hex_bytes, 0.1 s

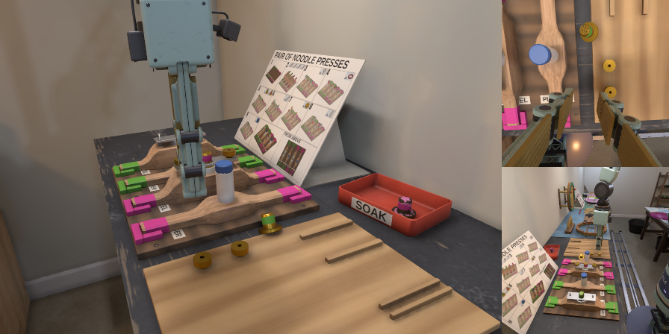R -96 209 499, 1 100 -1, 25 -1 -97, 41. Camera 329, -1 37 93, 100 3 0

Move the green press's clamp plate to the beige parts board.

8036E579E7F67FE7DFC48
